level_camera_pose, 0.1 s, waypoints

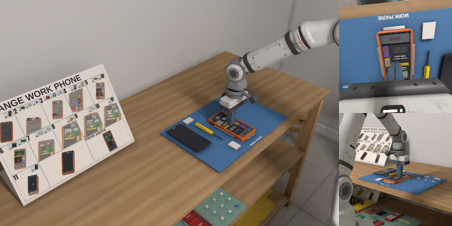R 235 745 1001, 0 100 0, -72 0 -70, 1. Camera 775, 0 58 82, 100 0 0
R559686500500600500428500430001

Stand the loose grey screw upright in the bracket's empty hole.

R559686501500600500428500430001
